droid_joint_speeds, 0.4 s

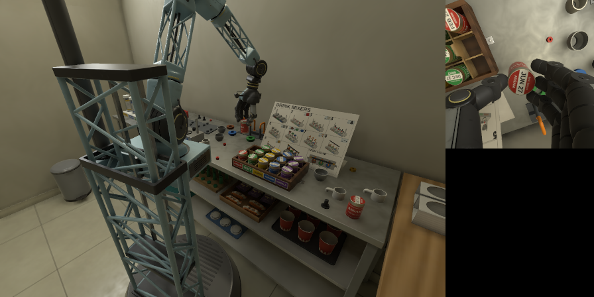R joints -9 23 -30 118 23 53 -89, 570 -108 986, -8 15 -98, 59 80 8, 41, tips 0 -30 176, 30 26 177, 0 34 178, -30 24 177. Torso joints 478. Base. Camera -435 -510 1367, 78 43 -46, 47 -88 -3

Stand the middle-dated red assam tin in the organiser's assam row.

[0.13, -0.22, -0.24, 0.39, 0.08, -0.18, 0.19, 0.83, 0.000, 0.000, 0.000, 0.000, 0.000, 0.000, 0.000, 0.000, 0.000, 0.000, 0.000, 0.000, 0.001, 0.000, 0.000, 0.000]
